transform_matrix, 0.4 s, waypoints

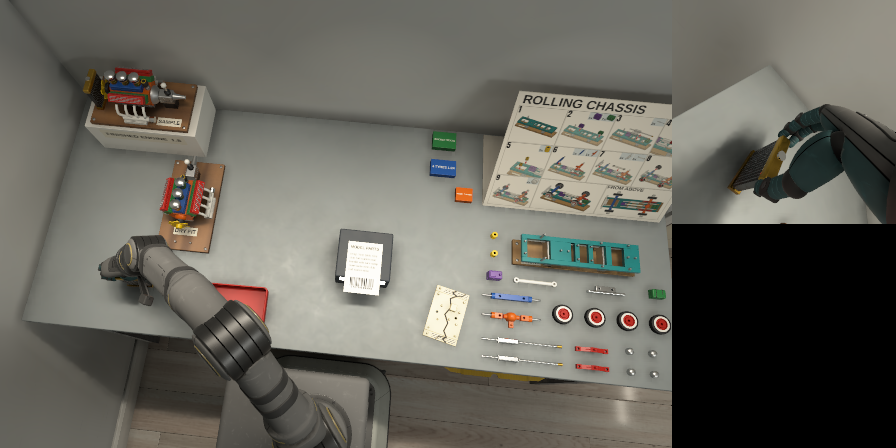R 329 437 76, 0 0 -100, -2 100 0, 53, tips 13 7 105, 18 72 105, 3 72 105. Base. Camera 145 -33 1153, 31 3 -95, 11 -99 0
matrix: -1.000 -0.022 0.004 0.329 -0.022 1.000 -0.002 0.437 -0.004 -0.002 -1.000 0.076; gripper: 0.053; thumb: 0.013 0.007 0.105; index: 0.018 0.072 0.105; middle: 0.003 0.072 0.105
base: 0.000 0.000 0.000

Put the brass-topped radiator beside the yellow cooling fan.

matrix: -1.000 -0.022 0.004 0.347 -0.022 1.000 -0.002 0.422 -0.004 -0.002 -1.000 0.093; gripper: 0.036; thumb: 0.013 0.022 0.104; index: 0.017 0.060 0.105; middle: 0.004 0.067 0.104
